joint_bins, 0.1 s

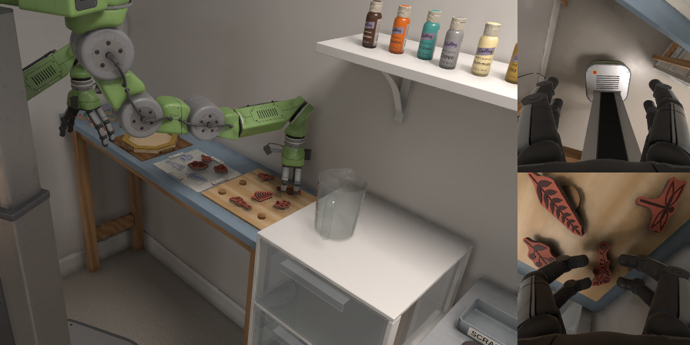R joints 40 24 40 27 36 -112 -19, 494 -551 27, 0 0 -100, 96 27 0, 37, tips 19 -27 131, 18 26 131, -18 26 131, -18 -26 131. L joints -33 -57 94 80 110 159 -127, 315 45 149, 0 0 -100, 0 -100 0, 126, tips 18 74 147, 18 -74 147, -18 -74 147, -18 74 147. Torso joints 712. Base. Camera -806 -842 784, 84 26 -47, 33 -94 7

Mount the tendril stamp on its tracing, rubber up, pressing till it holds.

128 128 127 128 128 130 127 73 128 128 128 128 128 128 128 128 128 128 128 128 128 128 128 128 128 128 128 255 128 128 128 128 128 128 128 128 128 128 128 128 128 128 128 128
